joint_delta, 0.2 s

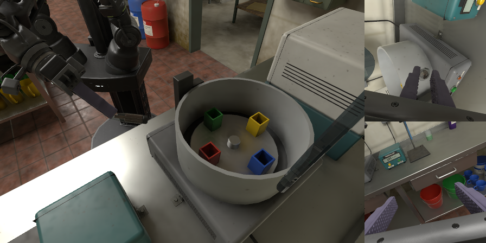R joints 31 -32 -22 146 50 63 64, 346 -268 1078, 72 57 -40, 57 -81 -12, 110. L joints -60 31 -58 97 -50 69 -11, 544 342 1118, 17 78 -60, -52 -45 -73, 21. Torso joints 539. Camera 838 570 1445, -65 -13 -75, -16 99 -3

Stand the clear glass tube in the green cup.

R500500500501500499499500 L464443450486488506582494
